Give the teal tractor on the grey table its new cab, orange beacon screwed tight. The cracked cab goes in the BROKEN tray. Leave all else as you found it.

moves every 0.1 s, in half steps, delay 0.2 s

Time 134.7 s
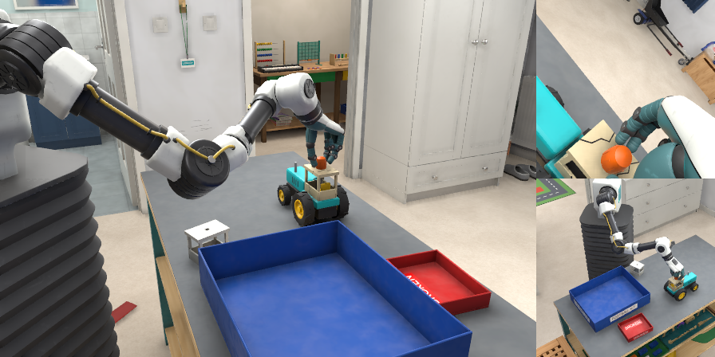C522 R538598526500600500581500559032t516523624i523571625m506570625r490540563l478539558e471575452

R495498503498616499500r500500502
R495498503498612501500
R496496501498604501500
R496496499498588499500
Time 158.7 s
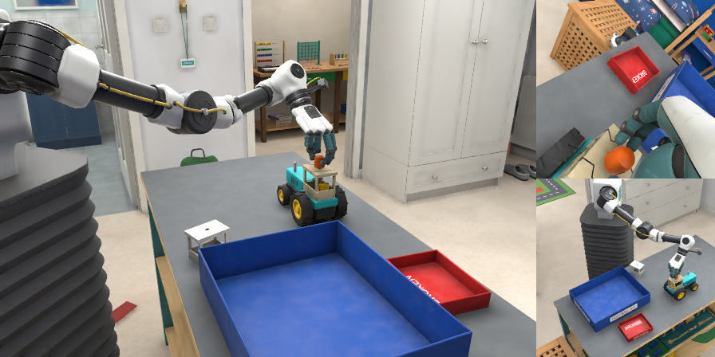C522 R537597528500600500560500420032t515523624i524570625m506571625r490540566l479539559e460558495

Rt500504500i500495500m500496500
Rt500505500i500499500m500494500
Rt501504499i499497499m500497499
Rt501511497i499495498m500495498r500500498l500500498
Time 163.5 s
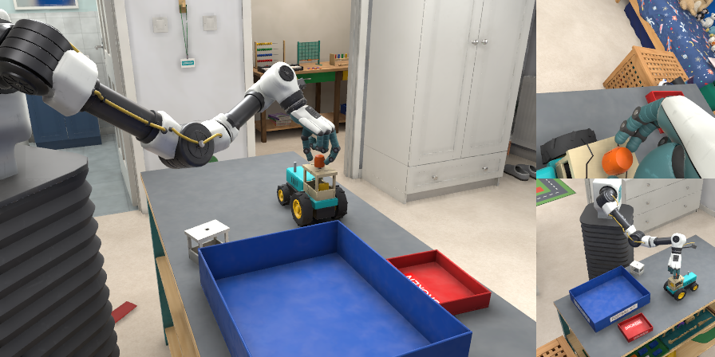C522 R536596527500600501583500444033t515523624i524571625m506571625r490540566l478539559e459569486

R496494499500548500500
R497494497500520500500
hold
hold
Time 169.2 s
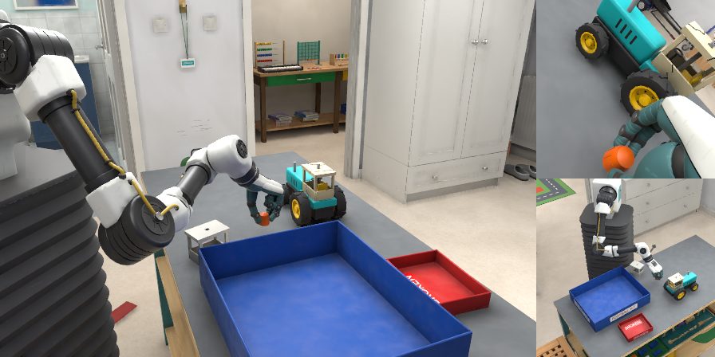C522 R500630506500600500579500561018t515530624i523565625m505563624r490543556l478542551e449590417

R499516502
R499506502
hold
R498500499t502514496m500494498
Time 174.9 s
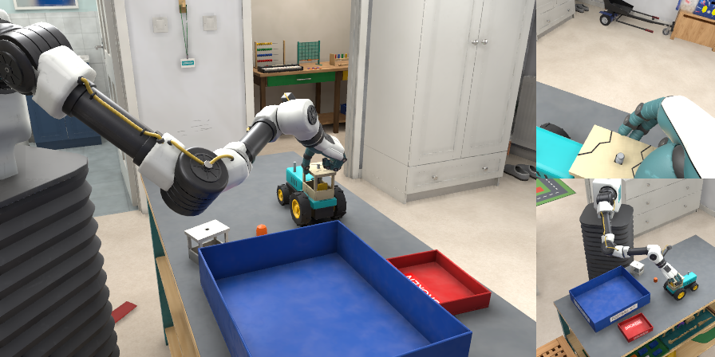C522 R537603526484590541593500536055t515512624i524582626m506582625r490540565l479539558e472574434

R498494499
R498484499r500500497l500500498
R498474499m500491499l500500498
R498468499
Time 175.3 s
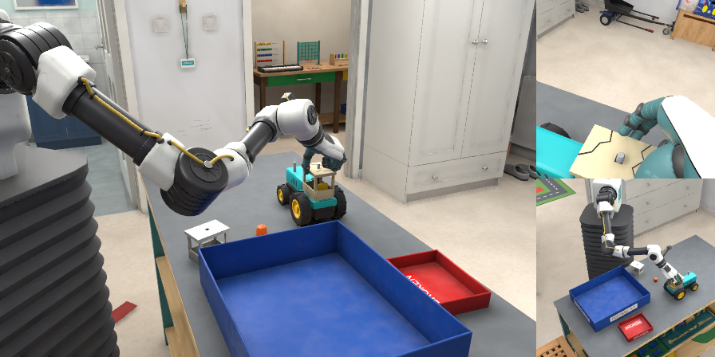C522 R537603526484590541593500536054t515512624i523581625m506581625r491540561l479540555e472574433

R498464499r500501497l500501498
R498450499
R496432501
R496420499
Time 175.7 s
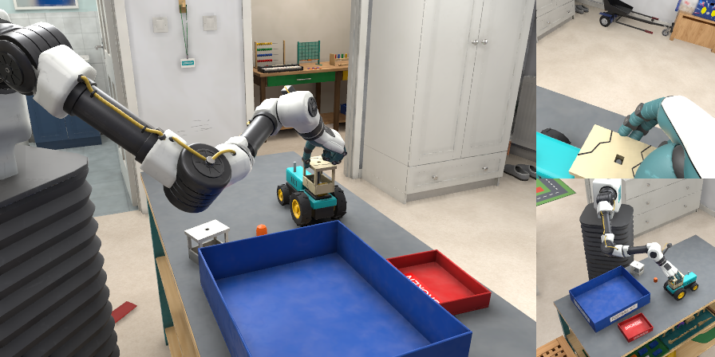C522 R537597526484590541593500536054t515512624i523581625m506581625r491541558l479540552e475571433

R496418499r499501499l500501499
R498434499
R498456499
R496476501r500502499
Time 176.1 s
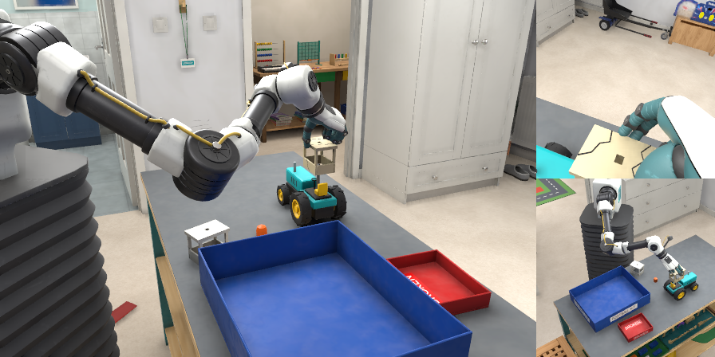C522 R537584526484590541593500536054t515512624i523581625m506581625r490541557l479541552e479565432

hold
hold
hold
R512498489500504500500
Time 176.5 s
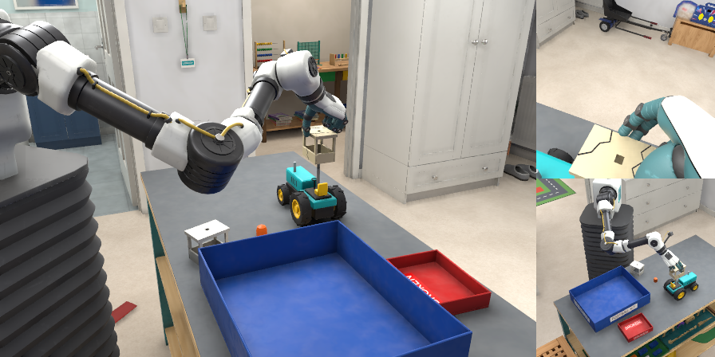C522 R537578526484590541593500536054t515512624i523581625m506581625r490543556l478542551e480563432

R525500478500510500500
R544502461500518500500
R559502446500524500500
R573502433501528498500
R577504426501530498500
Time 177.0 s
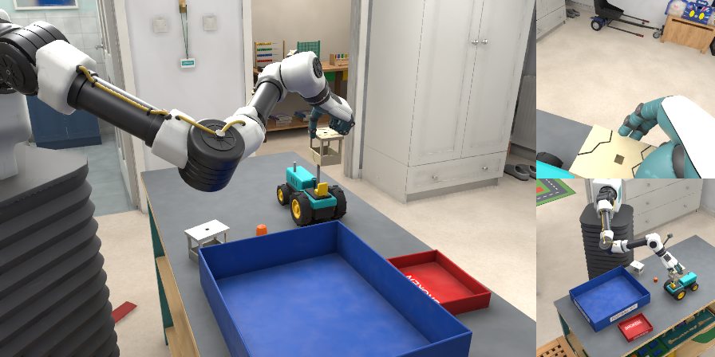C522 R544579521488590542596500528054t515512624i523581625m506581625r490543556l478542551e482558428

R578506422498532499500
R575506419498532499500
R571504416500532500500
R568504413500532500500
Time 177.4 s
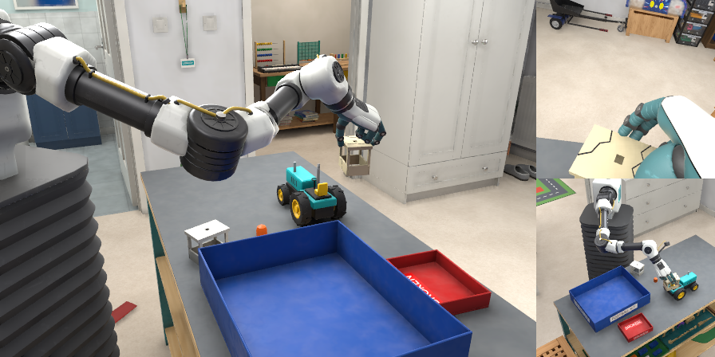C522 R561581506497590543600500506054t515512624i523581625m506581625r490543556l478542551e484551422

R563504410500532500500
R555508408498534499500
R551512402499534498500
R542522404499534498500
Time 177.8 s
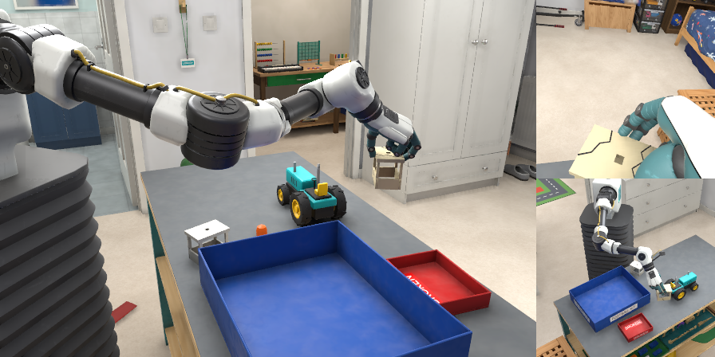C522 R576583488507590543599501484054t515512624i523581625m506581625r490543556l478542551e485544418

R531536405500536500500
R521552410500538500500
R512564414498536499500
R507572417498536499500
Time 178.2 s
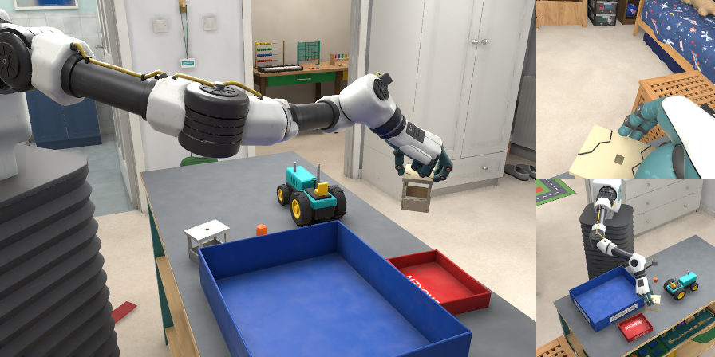C522 R585588471516590540593500462054t515512624i523581625m506581625r490543556l478542551e485541415

R507566425500534500500
R505556437500530500500
R500540454498520499500
R497524472498512499500
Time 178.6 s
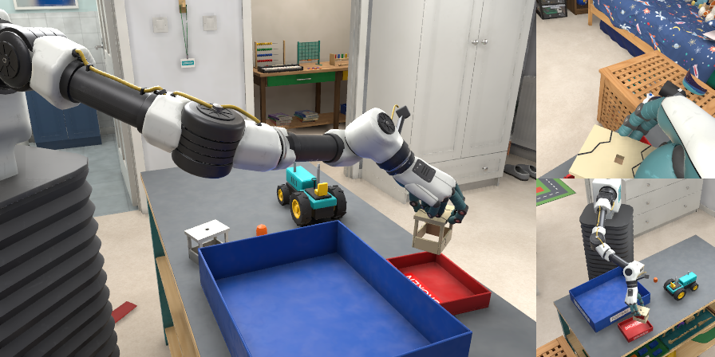C522 R589602454526590535580500440054t515512624i523581625m506581625r490543556l478542551e482551416

R496508486
hold
hold
hold
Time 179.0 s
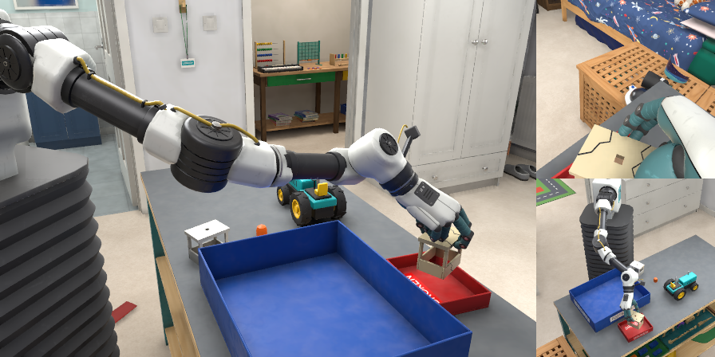C522 R590609447529591531573500432054t515512624i523581625m506581625r490543556l478542551e481556419

hold
hold
R494494500
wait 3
R492508500
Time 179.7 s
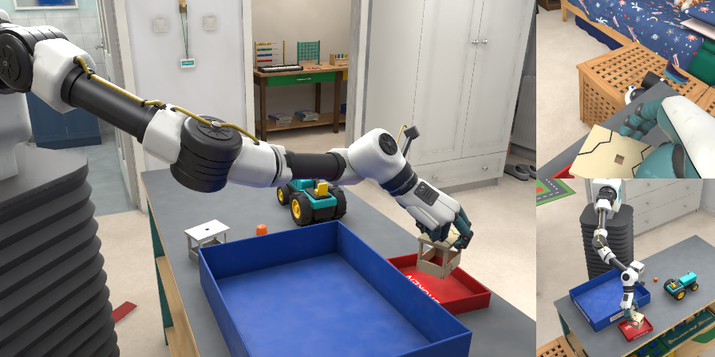C522 R590609447529591531574500432054t515512624i523581625m506581625r490543556l478542551e481556419

R492522500
R492538500
R494544500
R494538500t500518497i500492499m499491498
R496526501
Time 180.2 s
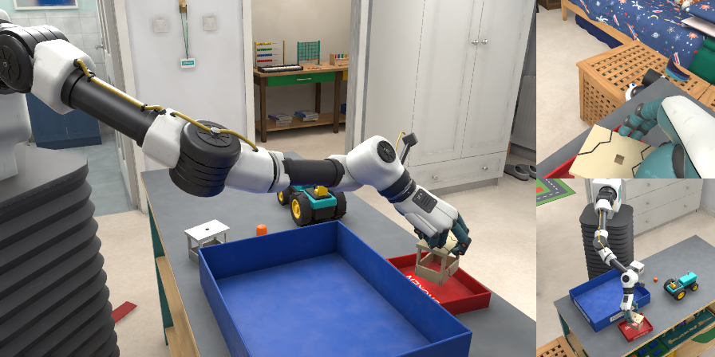C522 R589615447529591531574500432054t515512624i523581625m506581625r490543556l478542551e479561423

R496514501501502498500
R494510500
hold
R494498498
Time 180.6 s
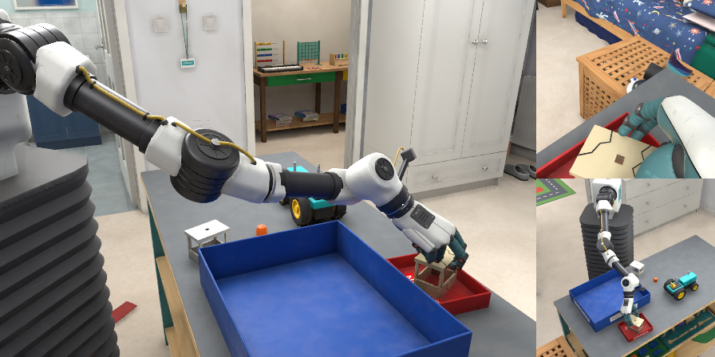C522 R589621447529590531573500432054t514512624i524581625m506581625r490543556l478542551e478565427

hold
hold
R496494499t501514499i500494500m500493499
R496492499t500505500i500498500m500498500
Rt500499500i500501500m500501500
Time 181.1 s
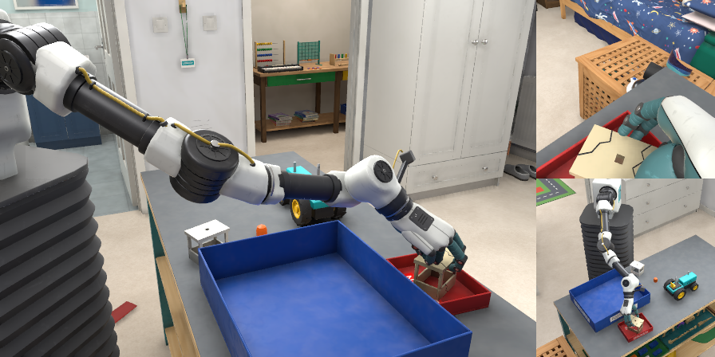C522 R589622447530590531573500432054t514512624i524581625m506581625r490543556l478542551e478565427

R494490498t500497500i500503500m500503500
R491480495t500495500i500505500m500505500
R486468492t500487500i500513500m500513500r500498504l500498504
R473456499t501489500i500510500m500510500l500499503
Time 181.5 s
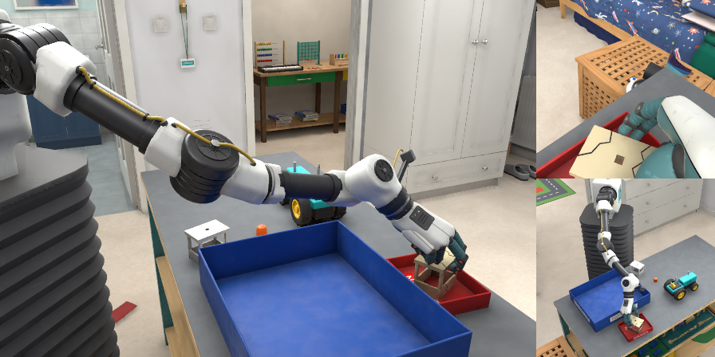C522 R589621446530590531573500432060t514509624i524584625m506584625r490543556l478542551e478564425

R459452511t501493500r500498507l501498506
R445460534500498500500t501499500
R432472558499496502500r500500503l500500503
R423480574501496502500r500500502l500500502
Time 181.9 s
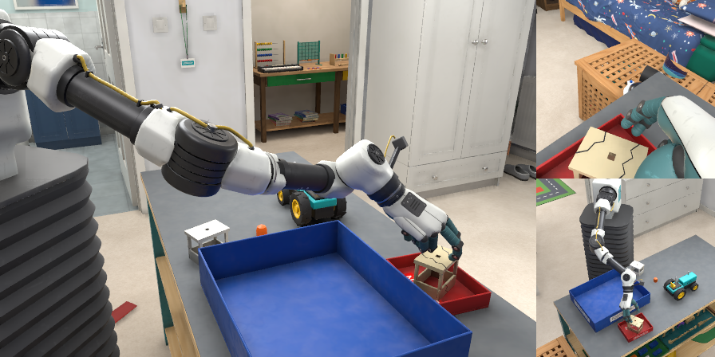C522 R584613448530590531573499432080t515499624i524594625m506594625r490541561l479540555e479556414

R419480579r500500502l500500502
R419482579500496500500
R420484577500494500500r500500502
R422484576l500500501
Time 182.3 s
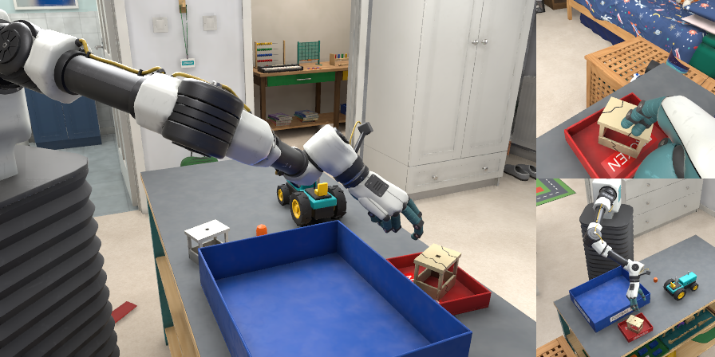C522 R566610464529590532575499434080t515499624i524594625m506594625r490541565l479539559e483538408

R424484576501494502500r500499501
R423488580502492501500
R423488580500492500500
R423492580500492500500
